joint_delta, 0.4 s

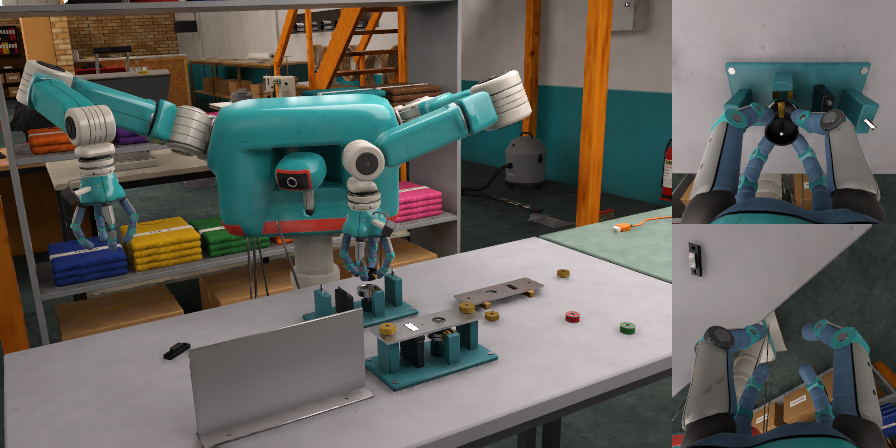R joints 114 87 -110 114 -70 76 11, 405 -367 175, 0 1 -100, -87 -50 -1, 53, tips 0 -33 123, 33 0 123, 0 33 123, -33 0 123. L joints 99 46 -93 109 -81 72 61, 408 114 89, 0 0 -100, 94 -34 0, 28, tips 0 19 123, 22 0 123, 0 -22 123, -19 0 123. Torso joints 430. Camera 1581 59 522, -96 0 -28, 1 100 -5

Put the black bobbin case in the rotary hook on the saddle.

R500500500500500500500499t500500500i500500500m500500500r501500500 L493494495499491494504485t500489495i482499492m502519492r515499493
